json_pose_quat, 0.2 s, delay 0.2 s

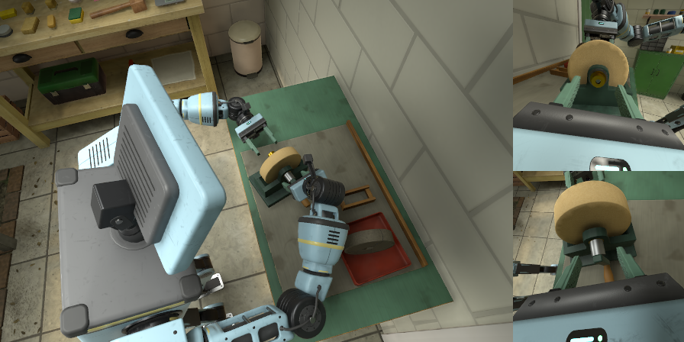R 514 120 1004, -13 65 -75, 98 22 2, 65. L 475 292 985, 22 -98 0, -96 -21 -16, 65. Base. Camera 289 -301 1922, 11 47 -87, 94 -33 -6
{"right": {"position": [0.514, 0.120, 1.004], "rotation": [0.272, -0.583, -0.731, -0.228], "gripper": 0.065}, "left": {"position": [0.475, 0.292, 0.985], "rotation": [0.397, 0.517, -0.485, 0.583], "gripper": 0.065}, "base": [0.000, 0.000, 0.000]}

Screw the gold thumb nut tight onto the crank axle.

{"right": {"position": [0.519, 0.091, 1.056], "rotation": [0.273, -0.582, -0.731, -0.228]}, "left": {"position": [0.467, 0.329, 1.023], "rotation": [0.398, 0.516, -0.485, 0.583]}}
